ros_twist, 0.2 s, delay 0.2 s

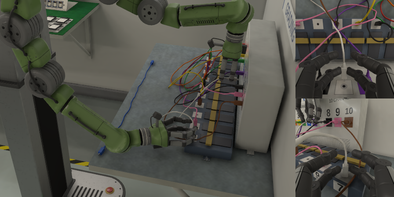R 537 -74 72, 87 49 0, 49 -87 6, 27, tips 19 -22 146, 18 21 147, -18 17 146, -18 -16 145. L 631 164 167, -3 0 -100, 2 100 0, 22, tips 19 19 146, 18 -19 146, -18 -12 146, -18 10 145. Base. Camera 611 -1024 816, -20 81 -55, 97 25 2

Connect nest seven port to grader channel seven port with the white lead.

right_twist: {linear: {x: 0.000, y: 0.000, z: 0.000}, angular: {x: 0.02, y: -0.02, z: 0.00}}
right_gripper: {position: 0.028}
right_thumb: {thumb_x: 0.000, thumb_y: 0.000, thumb_z: 0.000}
right_index: {index_x: 0.000, index_y: 0.000, index_z: 0.000}
right_middle: {middle_x: 0.000, middle_y: -0.026, middle_z: -0.003}
right_ring: {ring_x: 0.000, ring_y: 0.028, ring_z: -0.002}
left_twist: {linear: {x: 0.033, y: 0.000, z: 0.003}, angular: {x: 0.00, y: 0.00, z: 0.00}}
left_gripper: {position: 0.023}
left_thumb: {thumb_x: 0.000, thumb_y: 0.000, thumb_z: 0.000}
left_index: {index_x: 0.000, index_y: 0.000, index_z: 0.000}
left_middle: {middle_x: 0.000, middle_y: 0.000, middle_z: 0.000}
left_ring: {ring_x: 0.000, ring_y: 0.000, ring_z: 0.000}
cmd_vel: {linear: {x: 0.000, y: 0.000}, angular: {z: 0.00}}
